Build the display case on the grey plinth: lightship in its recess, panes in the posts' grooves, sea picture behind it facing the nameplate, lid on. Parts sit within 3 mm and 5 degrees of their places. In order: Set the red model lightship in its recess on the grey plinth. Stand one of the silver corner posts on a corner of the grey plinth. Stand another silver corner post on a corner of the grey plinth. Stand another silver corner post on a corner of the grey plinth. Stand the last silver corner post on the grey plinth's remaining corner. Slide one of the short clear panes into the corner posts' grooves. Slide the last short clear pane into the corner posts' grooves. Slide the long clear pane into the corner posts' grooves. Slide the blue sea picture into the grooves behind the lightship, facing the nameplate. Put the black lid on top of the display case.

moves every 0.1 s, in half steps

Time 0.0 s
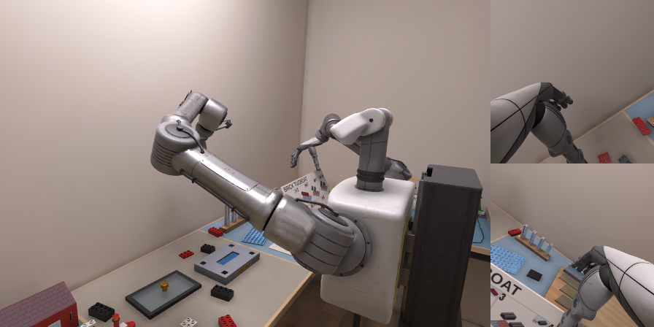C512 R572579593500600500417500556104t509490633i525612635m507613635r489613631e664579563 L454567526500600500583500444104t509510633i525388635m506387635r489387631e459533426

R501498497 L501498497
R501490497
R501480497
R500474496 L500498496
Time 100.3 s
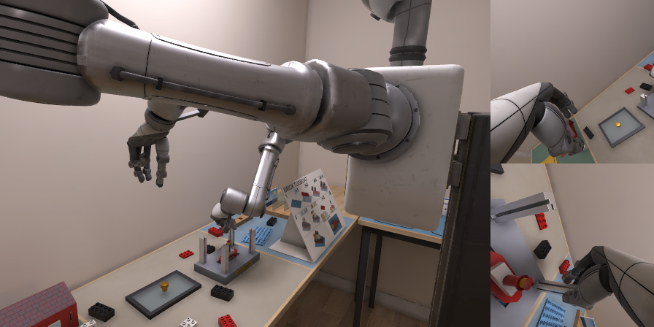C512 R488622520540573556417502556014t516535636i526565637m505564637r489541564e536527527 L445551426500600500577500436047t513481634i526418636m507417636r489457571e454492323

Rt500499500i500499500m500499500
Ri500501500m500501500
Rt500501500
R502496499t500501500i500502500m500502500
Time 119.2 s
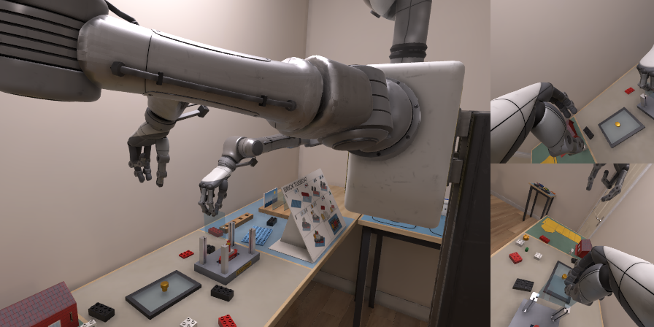C512 R477593483499599490430492429000t518548633i525562635m506566635r489541563e571534548 L445551427500600500577500436047t513481634i526418636m507417636r489457571e454491324

R503488501
hold
R502498499
hold
hold
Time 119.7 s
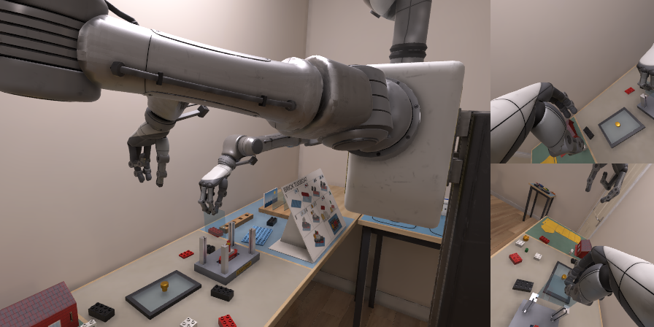C512 R477592483499599490430492429000t518548633i525562635m506566635r489541563e571534548 L445551427500600500577500436047t513481634i526418636m507417636r489457571e454491324

hold
R503500503
hold
R503498503
hold
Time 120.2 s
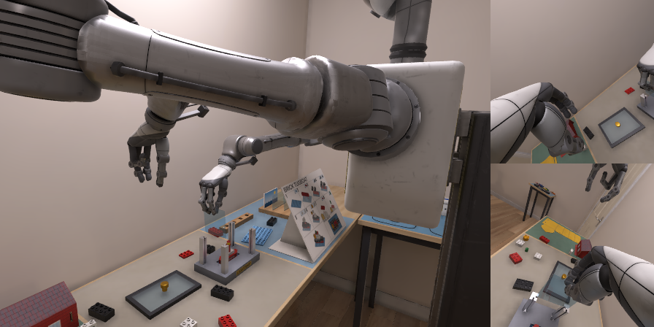C512 R477592483499599490430492429000t518548633i525562635m506566635r489541563e571534548 L445551427500600500577500436047t513481634i526418636m507417636r489457571e454491324

hold
Rt500501499i500496499m501496500
Ri499492497m501492496
hold
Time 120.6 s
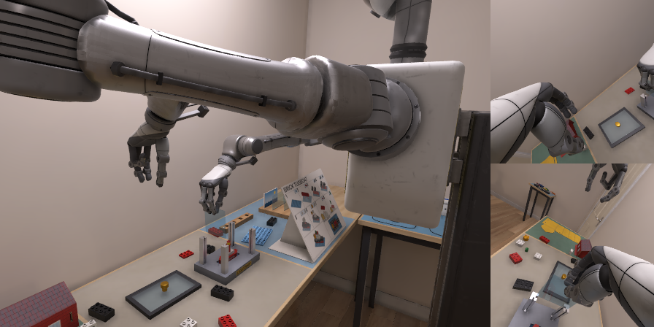C512 R477592483499599490430492429000t518545633i525560634m507562634r489541563e571534548 L445551427500600500577500436047t513481634i526418636m507417636r489457571e454491324

Rt501506498i499492497
Rt502510496m499497499
Rt503514495
Ri498493497
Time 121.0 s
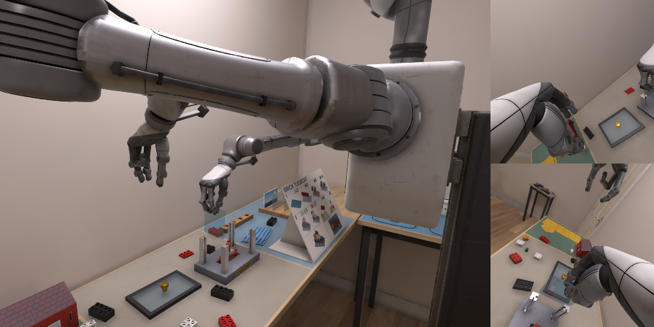C512 R477592483499599490430492429000t518545633i526559634m506562634r489541563e571534548 L445551427500600500577500436047t513481634i526418636m507417636r489457571e454491324

hold
hold
R499500494505498498500
R495502489512498493500
